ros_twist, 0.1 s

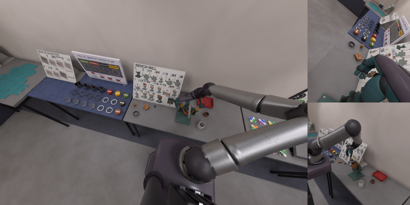R 426 75 1047, -4 1 -100, -2 100 2, 36, tips 15 21 125, 24 72 125, 6 72 125, -10 40 66, -22 39 59. Base. Camera 8 170 1716, 50 14 -85, 26 -97 0

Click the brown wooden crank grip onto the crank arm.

twist: {linear: {x: 0.014, y: 0.222, z: -0.048}, angular: {x: -0.09, y: -0.06, z: 0.01}}
gripper: {position: 0.036}
thumb: {thumb_x: 0.000, thumb_y: 0.000, thumb_z: 0.000}
index: {index_x: 0.000, index_y: 0.000, index_z: 0.000}
middle: {middle_x: 0.000, middle_y: 0.000, middle_z: 0.000}
ring: {ring_x: 0.000, ring_y: 0.000, ring_z: 0.000}
little: {little_x: 0.000, little_y: 0.000, little_z: 0.000}
cmd_vel: {linear: {x: 0.000, y: 0.000}, angular: {z: 0.00}}
